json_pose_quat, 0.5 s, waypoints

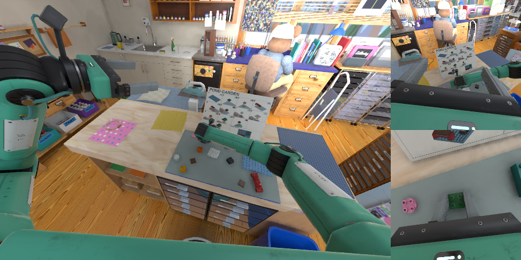R 730 -40 27, 49 -18 -85, -35 -94 0, 31. L 485 171 552, 72 -65 -26, -69 -70 -17, 110. Base. Camera 138 7 696, 71 4 -70, 6 -100 0
{"right": {"position": [0.730, -0.040, 0.027], "rotation": [0.050, 0.947, -0.169, 0.267], "gripper": 0.031}, "left": {"position": [0.485, 0.171, 0.552], "rotation": [0.168, 0.713, -0.346, 0.586], "gripper": 0.110}, "base": [0.000, 0.000, 0.000]}

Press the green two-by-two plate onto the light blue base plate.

{"right": {"position": [0.698, -0.098, 0.061], "rotation": [0.049, 0.947, -0.171, 0.268], "gripper": 0.000}, "left": {"position": [0.485, 0.172, 0.551], "rotation": [0.168, 0.713, -0.347, 0.586]}}
